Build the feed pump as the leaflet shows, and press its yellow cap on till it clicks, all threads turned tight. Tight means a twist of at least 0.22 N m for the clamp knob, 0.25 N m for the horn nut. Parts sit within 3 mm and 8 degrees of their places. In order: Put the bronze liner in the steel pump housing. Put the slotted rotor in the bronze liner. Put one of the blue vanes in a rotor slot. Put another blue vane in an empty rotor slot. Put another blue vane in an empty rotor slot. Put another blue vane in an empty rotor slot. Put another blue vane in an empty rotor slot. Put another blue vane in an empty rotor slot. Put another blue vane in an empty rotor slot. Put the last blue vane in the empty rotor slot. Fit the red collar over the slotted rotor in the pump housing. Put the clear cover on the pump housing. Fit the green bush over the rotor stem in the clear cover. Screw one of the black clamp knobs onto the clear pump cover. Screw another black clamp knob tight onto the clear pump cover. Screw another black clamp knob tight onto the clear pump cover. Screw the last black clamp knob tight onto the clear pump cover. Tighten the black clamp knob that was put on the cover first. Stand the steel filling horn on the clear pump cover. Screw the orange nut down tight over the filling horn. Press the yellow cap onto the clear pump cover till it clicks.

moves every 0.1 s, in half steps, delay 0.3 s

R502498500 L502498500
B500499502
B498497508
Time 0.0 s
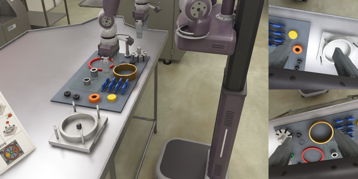C534 R506633587501600500467500406094e536513590 L470640504500600500468500405094e500519505

B496493516
R506498503 B495489525
B494486532
B492483539
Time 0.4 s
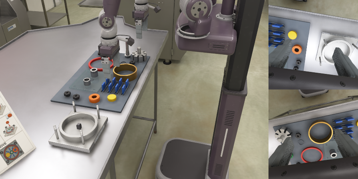C534 R506633586501600500469500405094e536513590 L471640503501600500469500405094e501519504

B490480547
B489478553
B489475559
B488472564
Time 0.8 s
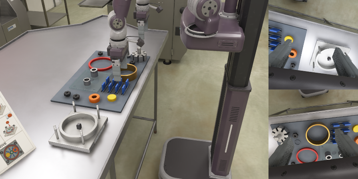C534 R507633583501600500479500402094e537513591 L482640497501600500479500402094e510519502

B487470570
B486468574
B485467577
B485466580
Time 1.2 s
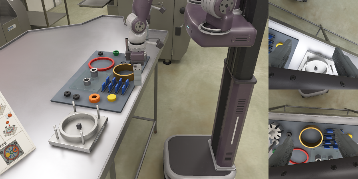C534 R510633577501600501498501400094e538513590 L501640488501600500498500400094e527519498

B485465581
B485464582
B485465582
B485465582
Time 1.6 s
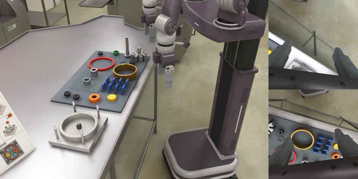C534 R516633572500600501521500402094e539513591 L528640483500600500522500402094e550519498

B485465580
B485466578
B485468575
B486470571
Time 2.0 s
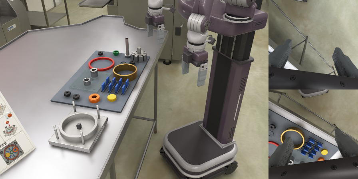C534 R522633567500600501545500411094e540513591 L556640484500600500545500411094e573519504

B488471567
B489474561
B489477555
B490480548
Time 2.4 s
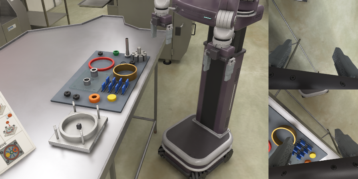C534 R529633565500600501564500423094e541513592 L581640491500600500564500423094e594519515

B492482542
B493485535
B494489527
B496492518
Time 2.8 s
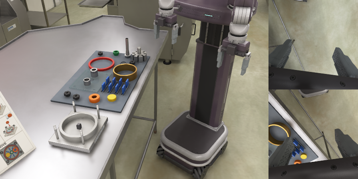C534 R534633564500600501575500434094e542513593 L597640499500600500576500435094e606519526

B498495510
hold
hold
hold
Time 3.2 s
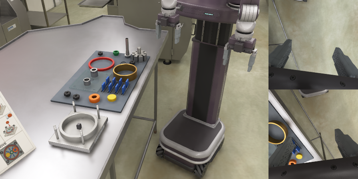C534 R536633564500600501580500440094e542513593 L604640504500600500580500440094e612519532

R502506502e500508500 L502506502e500508500
R501520504e500522500 L501520504e500522500
R499536504e500538498 L499536504e500538498
R499548504e499546496 L498546502e499546496
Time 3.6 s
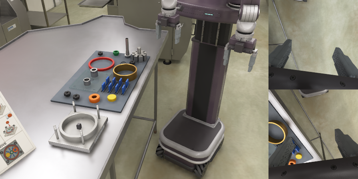C534 R536633563500600501580500440094e542513593 L604640504500600501580500440094e612519533

R500550502e499548494 L500548502e499548496
R500544502e499544496 L500544502e500544498
R500538502e500540500 L500538502e500540500
R499528504e501534508 L499526504e501532506
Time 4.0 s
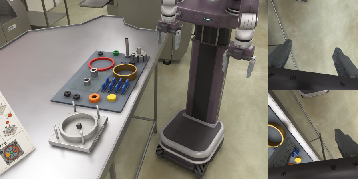C534 R536642564500600501580500440094e542520593 L604649504500600501580500440094e612527532

R499512504e501520508 Le503518508
hold
R500498502 L500498502
hold
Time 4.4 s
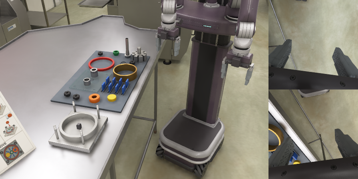C534 R536650564500600501580500440094e542529593 L604657504500600501580500440094e612536532

hold
R481506493500502500460
R459516487500502500460
R434528483500502500468
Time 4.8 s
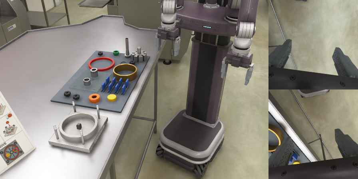C534 R536650563500600501580500440094e542530593 L604657504500600501580500440094e612536533

R413536487
R406542508498504502500
R407544532498504502500
R411546549
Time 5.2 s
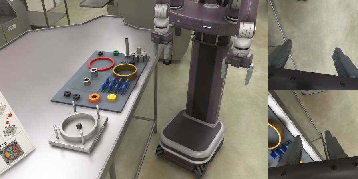C534 R526654560501600501579500439044e536534590 L604657504500600500580500440094e612536533

R412548555500502502500 L501498504
R418548558
R426544557
R446534545
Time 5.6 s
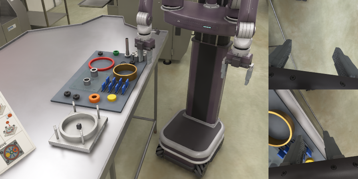C534 R506664567501600500578499437044e521542589 L604657504500600500580500440094e613536533

R465524534
R483512520
hold
hold
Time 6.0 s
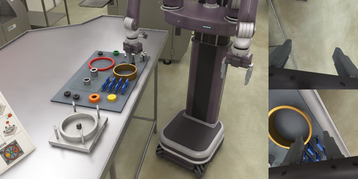C534 R492673577501600500577499437044e508549593 L604657504500600500580500440094e613536533

hold
hold
hold
hold
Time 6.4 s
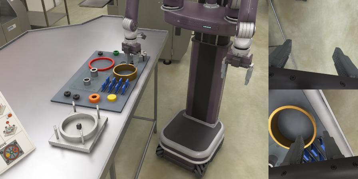C534 R491674578500600500577500437044e506551594 L604657504500600500580500440094e613536533

R502496502
hold
hold
hold
R504516502498500500497
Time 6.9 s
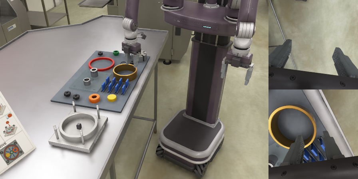C534 R491674578500600500577500437044e506550594 L604657504500600500580500440094e613536533

R507534505
R509548505500500502497
R512556504
R508554503
R504546502
